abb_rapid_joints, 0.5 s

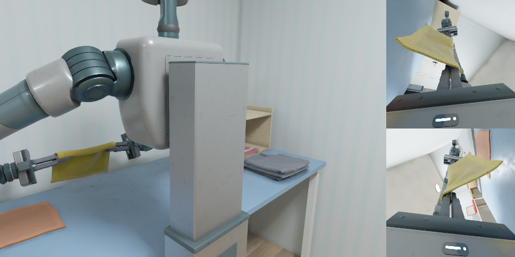R joints 47 39 -81 85 -10 62 0, 493 -17 215, -27 95 15, -49 0 -87, 6. L joints 49 50 -83 79 -6 79 -3, 493 168 215, -26 -95 15, 50 0 87, 5. Torso joints 831. Base. Camera -582 532 563, 69 -69 -22, -71 -71 1
T_ROB_R: MoveAbsJ [47.5,38.6,-80.7,84.9,-10.4,62.2,-0.1], vmax, fine, tool0;
T_ROB_R: g_MoveTo 5.8;
T_ROB_L: MoveAbsJ [48.8,50.1,-82.9,79.2,-6.3,78.7,-3.3], vmax, fine, tool0;
T_ROB_L: g_MoveTo 5.4;
Set_torso [831.2];
Set_base [0.0,0.0,0.0];

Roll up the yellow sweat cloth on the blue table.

T_ROB_R: MoveAbsJ [49.5,39.7,-79.1,86.7,-19.0,61.2,-14.8], vmax, fine, tool0;
T_ROB_R: g_MoveTo 5.3;
T_ROB_L: MoveAbsJ [49.1,50.3,-78.7,80.9,-14.8,77.1,-19.3], vmax, fine, tool0;
T_ROB_L: g_MoveTo 4.3;
Set_base [0.1,-0.1,0.0];
